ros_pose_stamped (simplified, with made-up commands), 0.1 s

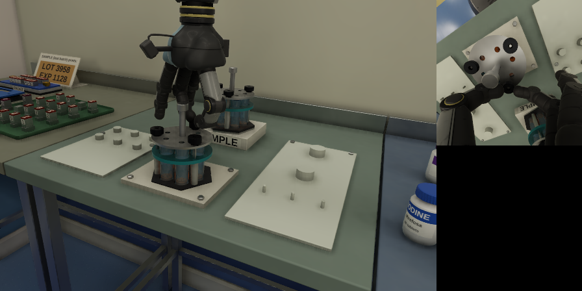R 459 -299 98, -1 0 -100, 71 71 0, 16, tips 0 -22 157, 30 99 175, 0 18 159, -30 95 176. Camera -119 -462 295, 91 18 -37, 21 -98 4
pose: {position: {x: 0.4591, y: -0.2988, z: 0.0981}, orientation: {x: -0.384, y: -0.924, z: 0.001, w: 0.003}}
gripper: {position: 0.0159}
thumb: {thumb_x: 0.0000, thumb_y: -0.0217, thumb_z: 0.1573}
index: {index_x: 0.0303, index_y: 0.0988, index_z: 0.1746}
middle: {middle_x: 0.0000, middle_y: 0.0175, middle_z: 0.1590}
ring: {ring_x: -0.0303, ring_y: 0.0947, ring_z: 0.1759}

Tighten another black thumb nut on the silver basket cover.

pose: {position: {x: 0.4589, y: -0.3002, z: 0.0919}, orientation: {x: -0.447, y: -0.895, z: 0.001, w: 0.003}}
gripper: {position: 0.0012}
thumb: {thumb_x: 0.0000, thumb_y: -0.0087, thumb_z: 0.1515}
index: {index_x: 0.0303, index_y: 0.0948, index_z: 0.1766}
middle: {middle_x: 0.0000, middle_y: -0.0041, middle_z: 0.1475}
ring: {ring_x: -0.0303, ring_y: 0.0945, ring_z: 0.1757}
